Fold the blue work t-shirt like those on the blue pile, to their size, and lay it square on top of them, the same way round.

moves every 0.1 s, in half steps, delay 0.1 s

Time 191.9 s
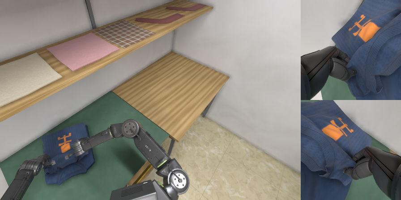C549 R398728344498600492453506588006t519533604i516553606m503550604r489546601l477547592e481660343 L353728322497600492548494412006t512467603i516448605m503450605r489452602l477453592e376665233

R504502498512500505500 L506500497512500505500
L504500498
hold
hold
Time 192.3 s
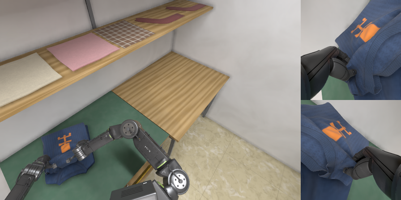C549 R398728344494600501452497588006t519533604i516554606m503550604r489546601l477547592e481658342 L353728322494600500548504412005t512467603i516448605m503450605r489452603l477453592e376665229

hold
hold
hold
R503502500
R503504500 L503502500
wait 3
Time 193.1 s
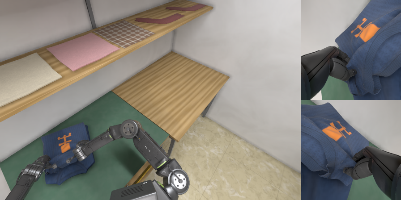C549 R398729344494600501452496588006t519533604i516554606m503550604r489546601l477547592e481658342 L353729322494600501548504412005t512467603i516448605m503450605r489452603l477453592e376666229

hold
L501502501
hold
R503504503
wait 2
R503502500
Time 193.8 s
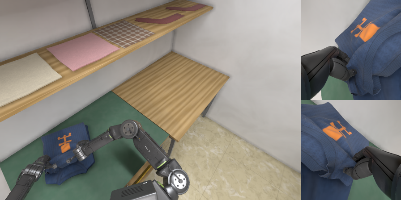C549 R398729344494600501452496588006t519533604i516554606m503550604r489546601l477547592e480658342 L353729322494600501548504412006t512467603i516448605m503450605r489452603l477453592e376666229

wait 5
Rt497521490i501484495m500494498l500501500 L501500499t503479490i500514495m501506497l500499500
R504502498t495512495i501489497m500497499r500502500l500503500 L503500497t502488495i501509497m501503498r501500500l500497500
R507502495t494497500i501498499m500503500r500507501l500507500 L504500496501500501500t501502500i501501499m500498499r501495500l500494500
R508502494503500500500t493491501i500501499m500504500r500508501l500508500 L505500494t500508501i501498500m500497500r500494499l500494500
R508502494t493492500i500500499l500507500 L505500491t500510501i500497500m500496500r500493499l500493500
R508500494t494491500i500502499m500506500r500506500l500507500 L505500491503500500500t500510501i500497500m500496500l500494500
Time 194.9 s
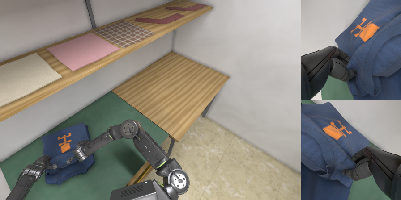C549 R398729344494600501452496588013t517528604i518555606m503553605r489552602l477553592e481658342 L353729322493600501548504412011t513470604i518446605m503447605r490448602l477448592e376666228

R507500493501500501500t495493500i500502500 L504500493t500510501i500496500m500495500r500496500l500494500
R507500493t496492500i500505500m501507501r500505500l500505500 L505500494t500508501i500496500m500497501
R507500493501500501500t498493500i500505500m501507501r500504500l500505500 L505500494501500501500t500508500i500496500m500497500r500497500l500496500
R510500493t501496500i500506500r500504500 L507500493i500498500m500498500r500497500l500497500
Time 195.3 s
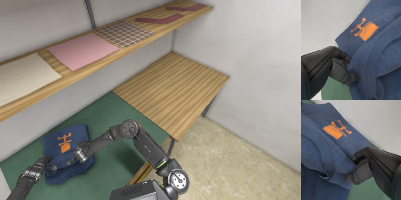C549 R399729343494600502452495588028t511518605i518558605m503559605r489558602l477560592e481658342 L354729321493600502548505412026t513481605i518442605m503442605r489442602l477441592e375666227

R510500493501500501500t502498500i500506499m500505500r500505500l500505500 L507500493501500501500t500507500i500497500m500497500r500496500l500496500
R510500493i500505499m499505500 L505500491501500501500i500498500
R508500494501500501500t502497500i500505500m499506500r500505500l500505500 Lt500506500i500497500m500496500r500496500l500496500
R507500493i500502501 L504500493501500501500
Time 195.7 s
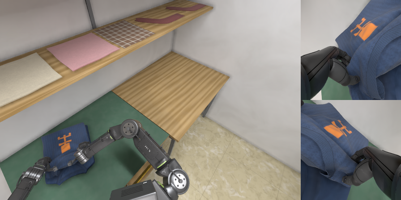C549 R400730342493600503452494588038t512514604i518565605m504565605r489564602l476565592e481657342 L354729320493600503548506412034t512486604i518438605m503439605r489439602l477437592e375666225

R505500494501500501500i500500501 L505502494m500498500
L504502496501500501500t500502500
Lt500501500
Ri500498500 Lt500497500i500502500m500501500r500504500l500504500
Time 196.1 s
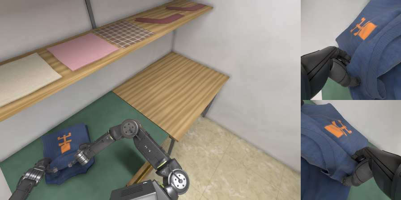C549 R400730341492600504453493588044t513512604i518568606m503569605r489567602l476568592e481657342 L354730319492600504548507412040t512489604i518436605m503436605r489436602l477434592e375666224

Rm500500499 Lt501490499i500505499m500502499r500506500l500506500
Rm500499500 Lt501485498i500507499m500504499
Li500507499r500504500l500503500
R503500500m500498500 Lt501493499i500504499r500503500l500503500
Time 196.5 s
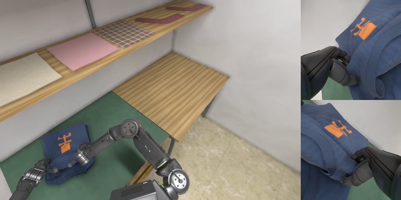C549 R400730341492600504452493588044t513512604i518567606m503569605r489567602l476569592e481657342 L354730319492600504548507412031t513482604i518440605m503438605r489441602l477439592e375667224

Ri499499499 Lt500499500i500503500m500502500r500504500l500503500
Lt500501501m500502500l500504500
Rm500499500 Lt500502501i500501500r500503500
Lt500502501l500502500
